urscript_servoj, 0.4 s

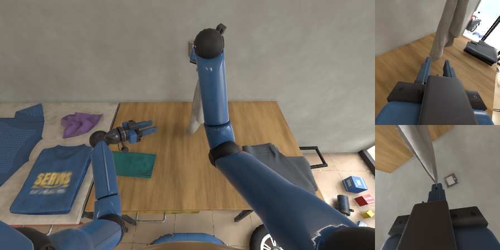R joints -19 48 103 -17 -107 -152, 693 -64 1288, 71 -4 -70, 26 94 21, 2. L joints 18 9 98 68 -80 -69, 588 167 1035, 54 -78 -30, -82 -57 0, 34. Torso joints 737. Base. Head 0 52. Camera 106 0 1656, 62 0 -78, 0 -100 0
servoj([-0.3399, 0.8405, 1.7901, -0.2943, -1.8675, -2.6457]) # right
rq_move(250) # right
servoj([0.3142, 0.1536, 1.7076, 1.1849, -1.3944, -1.2007]) # left
rq_move(163) # left
set_torso([0.737])
set_base([0.000, 0.000, 0.0000])
set_head([-0.0010, 0.9024])

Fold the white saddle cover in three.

servoj([-0.3958, 0.8185, 1.7860, -0.4525, -1.8079, -2.7722]) # right
rq_move(254) # right
set_head([-0.0030, 0.9028])
